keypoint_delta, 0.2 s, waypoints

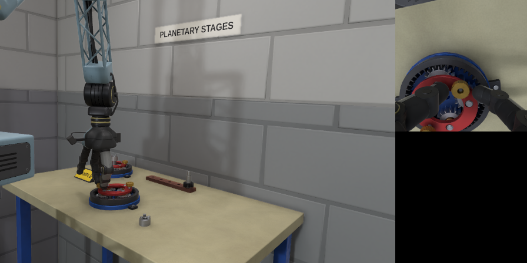R -302 277 923, 1 100 0, -62 0 79, 30, tips 0 -28 176, 30 118 163, 0 25 177, -30 116 164. Base. Camera 348, 1 11 99, 100 -5 0

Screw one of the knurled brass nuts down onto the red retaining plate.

R500500499519500517482500484t500500500i500506495m500501500r500507494
